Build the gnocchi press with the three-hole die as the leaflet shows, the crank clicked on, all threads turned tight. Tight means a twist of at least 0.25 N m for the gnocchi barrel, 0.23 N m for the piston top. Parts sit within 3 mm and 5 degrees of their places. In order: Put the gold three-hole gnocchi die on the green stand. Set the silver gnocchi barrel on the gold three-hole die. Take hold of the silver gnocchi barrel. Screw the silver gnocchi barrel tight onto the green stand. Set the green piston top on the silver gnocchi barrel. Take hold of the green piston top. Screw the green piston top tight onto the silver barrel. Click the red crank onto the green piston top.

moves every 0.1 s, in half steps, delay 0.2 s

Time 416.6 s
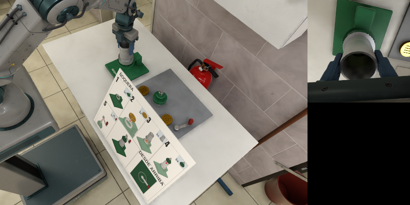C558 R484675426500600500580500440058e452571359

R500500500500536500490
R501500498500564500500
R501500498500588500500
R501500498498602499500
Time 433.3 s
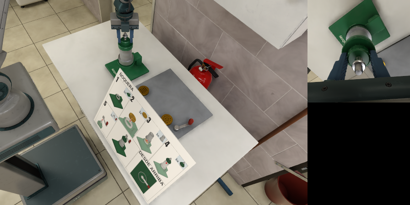C558 R484661427500600500600500504041e415562392

R499498502499590497500
R499498502499566497500
R499498502499536497500
R500498500499514497500
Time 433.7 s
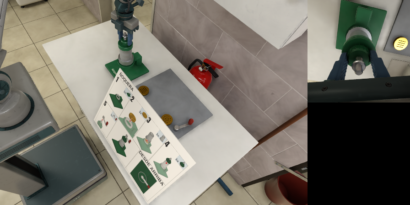C558 R484661427499600500577501436041e411564397

hold
hold
R499500502499498497516
hold
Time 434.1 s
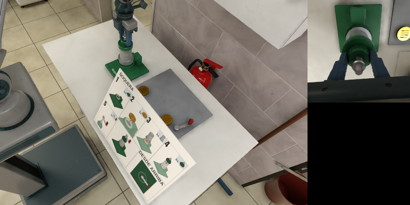C558 R484662427499600501565501424041e410565399

R500500500
hold
R501500498500496500500
R500500500500476500500
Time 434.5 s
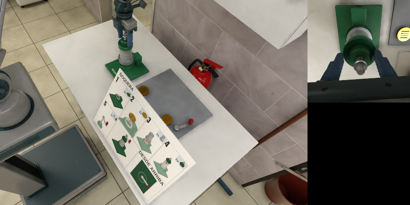C558 R484661427500600500565500424057e410565399

R501500498500452500500
R501500498499424502500
R501500498499402502500
R500500500499392502500
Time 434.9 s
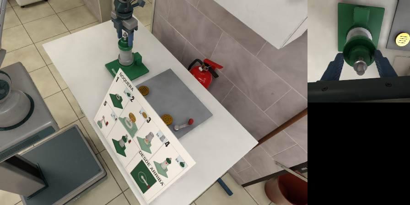C558 R484662427500600500577500437057e411564397

R500500500502392501500
R500500500502392501500
R501500498499392502500
R501498498499392502500e516494481
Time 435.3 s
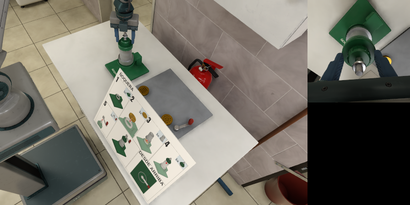C558 R484662427500600500599500515057e416561391

R500500500501392503500
R500500500501392503500
R501500498502392501500
R500500500502392501500
